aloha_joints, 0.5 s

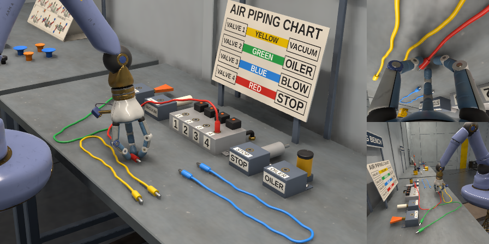R joints -43 28 -27 125 0 26 -11, 440 75 18, 13 -19 -97, 87 50 2, 25, tips 0 -20 147, 18 11 146, -18 10 147. Torso joints 530. Base. Camera 317 -1325 714, 16 90 -40, 98 -17 1
[-0.750, 0.495, -0.475, 2.181, -0.006, 0.453, -0.186, 0.17, 0.000, -0.020, 0.147, 0.018, 0.011, 0.146, -0.018, 0.010, 0.147, 0.530, 0.000, 0.000, 0.000]

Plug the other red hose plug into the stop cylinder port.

[-0.738, 0.502, -0.466, 2.187, -0.002, 0.434, -0.197, 0.00, 0.000, -0.008, 0.144, 0.006, 0.003, 0.143, -0.005, 0.003, 0.143, 0.530, 0.000, 0.000, 0.000]
